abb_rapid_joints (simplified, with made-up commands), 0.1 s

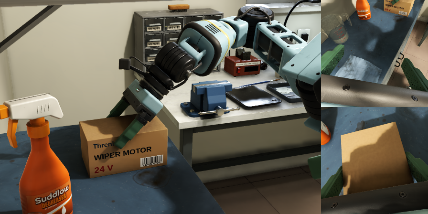R joints 88 112 -59 130 -111 46 44, 439 -510 80, 69 -11 -72, -16 -99 0, 105. L joints 109 30 -33 133 -93 86 10, 389 37 264, 32 -76 -56, -94 -19 -28, 110. Torso joints 336. Camera 746 272 480, -44 -81 -38, -88 48 0
T_ROB_R: MoveAbsJ [88.3,112.0,-59.0,130.5,-110.7,45.8,44.4], v10, fine, tool0;
T_ROB_R: g_MoveTo 105.4;
T_ROB_L: MoveAbsJ [109.4,30.5,-33.3,133.0,-92.7,86.0,10.1], v10, fine, tool0;
T_ROB_L: g_MoveTo 110.0;
Set_torso [336.2];

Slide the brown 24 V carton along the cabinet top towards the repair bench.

T_ROB_R: MoveAbsJ [88.4,114.5,-61.0,126.1,-105.5,42.0,36.6], v200, fine, tool0;
T_ROB_R: g_MoveTo 99.3;
T_ROB_L: MoveAbsJ [109.5,30.5,-33.3,133.0,-92.7,86.0,10.2], v10, fine, tool0;
